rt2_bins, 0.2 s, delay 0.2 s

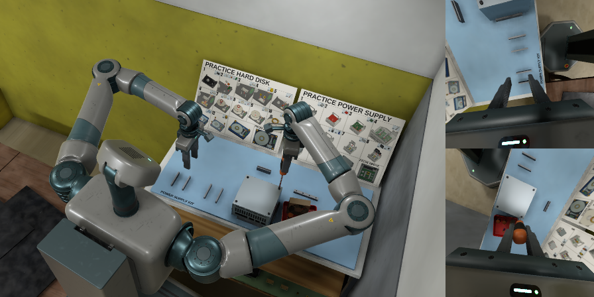R 566 -264 263, 0 0 -100, 92 38 0, 29. L 470 72 160, 0 0 -100, -100 -8 0, 48. Base. Camera -365 -507 1496, 55 29 -78, 51 -86 4

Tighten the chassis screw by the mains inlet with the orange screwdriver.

0 128 128 124 128 128 128 255 128 128 128 128 128 128 160 128 128 128
